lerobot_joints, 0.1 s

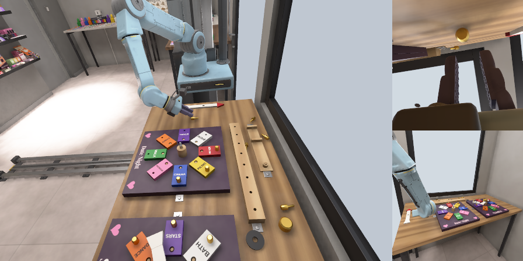R joints 40 55 21 114 28 55 12, 481 -30 19, -1 80 -60, -100 -1 -1, 24. Torso joints 511. Base. Camera 1169 35 471, -78 -6 -62, 1 99 -10
{"j1.pos": 39.7, "j2.pos": 54.9, "j3.pos": 21.3, "j4.pos": 113.6, "j5.pos": 28.0, "j6.pos": 55.3, "j7.pos": 12.4, "grip.pos": 33, "t1.pos": 511.2, "forward.pos": 0.0, "left.pos": 0.0, "turn_left.pos": 0.0}

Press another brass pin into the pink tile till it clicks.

{"j1.pos": 39.7, "j2.pos": 55.0, "j3.pos": 21.3, "j4.pos": 113.6, "j5.pos": 28.0, "j6.pos": 55.3, "j7.pos": 12.4, "grip.pos": 33, "t1.pos": 511.2, "forward.pos": 0.0, "left.pos": 0.0, "turn_left.pos": 0.0}
